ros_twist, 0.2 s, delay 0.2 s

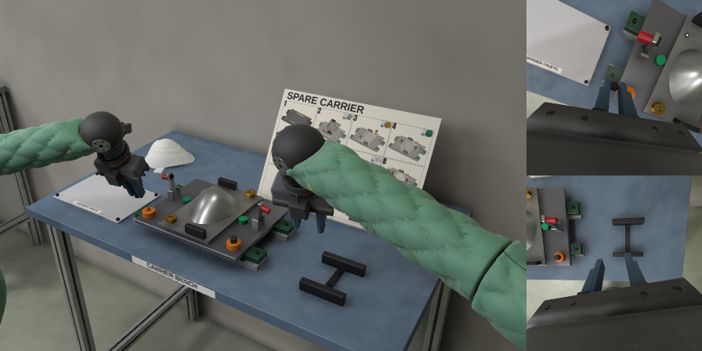R 732 -63 175, 38 10 -92, 25 -97 0, 37. L 715 408 100, 40 9 -91, 23 -97 0, 15. Base. Camera 12 -466 726, 72 51 -48, 57 -82 -1

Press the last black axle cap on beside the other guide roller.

right_twist: {linear: {x: -0.002, y: 0.000, z: 0.002}, angular: {x: 0.00, y: 0.00, z: 0.00}}
right_gripper: {position: 0.037}
left_twist: {linear: {x: -0.007, y: -0.027, z: -0.035}, angular: {x: 0.00, y: 0.00, z: 0.00}}
left_gripper: {position: 0.008}
cmd_vel: {linear: {x: 0.000, y: 0.000}, angular: {z: 0.00}}
